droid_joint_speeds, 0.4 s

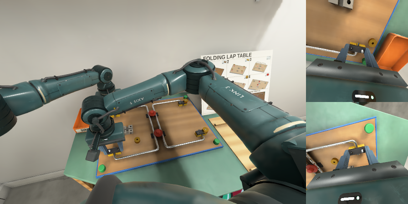R joints 88 8 -99 101 -93 82 -81, 361 44 41, -1 -1 -100, 10 100 -1, 47. L joints 89 6 -101 58 96 -80 45, 560 23 41, -1 -1 -100, 10 99 -1, 47. Torso joints 332. Base. Head -19 41. Camera 108 -28 468, 71 -24 -66, -32 -95 0

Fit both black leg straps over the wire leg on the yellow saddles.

[0.00, 0.01, 0.00, 0.01, 0.00, 0.00, 0.01, 0.43, 0.00, 0.00, 0.00, 0.01, 0.00, 0.00, 0.01, 0.42, 0.000, 0.000, 0.000, 0.000, 0.00, 0.00]
